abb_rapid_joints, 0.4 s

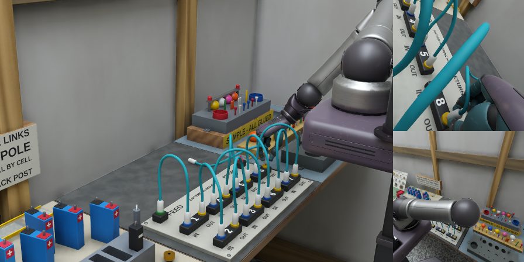R joints 84 74 38 108 6 17 -115, 381 -188 69, 5 4 -100, 74 66 6, 4, tips 16 32 124, 16 57 125, 7 45 63, -10 43 56, -22 42 51. Torso joints 887. Base. Camera -260 1218 714, 51 -79 -35, -83 -55 3
MoveAbsJ [84.0,73.7,38.1,108.1,6.3,17.2,-114.8], vmax, fine, tool0;
g_MoveTo 3.8;
Set_thumb [15.7,32.4,124.4];
Set_index [16.3,57.2,125.4];
Set_middle [6.8,45.2,63.0];
Set_ring [-10.1,42.9,56.2];
Set_little [-21.6,41.9,51.2];
Set_torso [886.6];
Set_base [0.0,0.0,0.0];

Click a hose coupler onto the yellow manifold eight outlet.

MoveAbsJ [83.7,76.3,37.5,106.5,5.6,16.6,-115.5], vmax, fine, tool0;
g_MoveTo 0.0;
Set_thumb [19.7,70.4,105.4];
Set_index [23.3,21.2,104.4];
Set_middle [6.7,45.1,63.3];
Set_ring [-10.2,43.0,56.0];
Set_little [-21.9,41.3,50.6];
Set_base [-0.2,0.0,0.0];
